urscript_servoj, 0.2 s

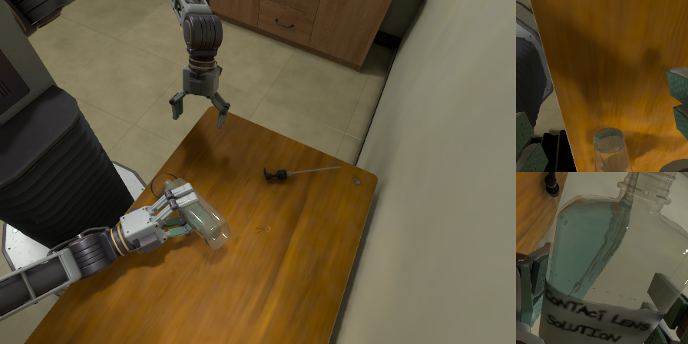R joints 94 40 -124 111 -69 -38 -129, 598 46 890, 58 81 6, -21 8 97, 80. L joints 123 82 -125 124 105 -68 -39, 466 286 861, 10 -36 -93, 97 24 1, 112. Torso joints 207. Camera 802 -172 1524, -16 50 -85, 90 43 8
servoj([1.6423, 0.6919, -2.1608, 1.9343, -1.1989, -0.6605, -2.2471]) # right
rq_move(73) # right
servoj([2.1386, 1.4314, -2.1755, 2.1574, 1.8399, -1.1809, -0.6803]) # left
rq_move(0) # left
set_torso([0.207])

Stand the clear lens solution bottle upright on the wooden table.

servoj([1.6412, 0.6917, -2.1598, 1.9335, -1.1990, -0.6601, -2.2429]) # right
rq_move(87) # right
